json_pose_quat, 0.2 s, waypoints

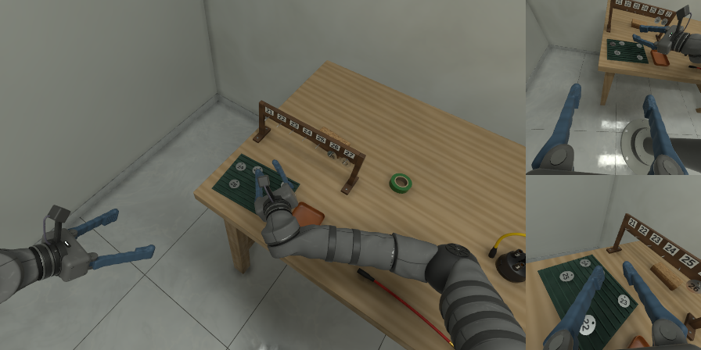R 640 38 92, 93 15 -34, 30 -84 45, 38. L 415 349 155, 59 -52 -62, -63 -77 5, 124. Camera 132 42 829, 56 1 -83, 3 -100 0
{"right": {"position": [0.640, 0.038, 0.092], "rotation": [0.098, 0.775, 0.262, 0.567], "gripper": 0.038}, "left": {"position": [0.415, 0.349, 0.155], "rotation": [0.167, 0.851, -0.294, 0.403], "gripper": 0.124}}

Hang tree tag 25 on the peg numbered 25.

{"right": {"position": [0.642, 0.129, 0.058], "rotation": [-0.052, 0.865, 0.113, 0.486]}, "left": {"rotation": [0.168, 0.850, -0.294, 0.403]}}
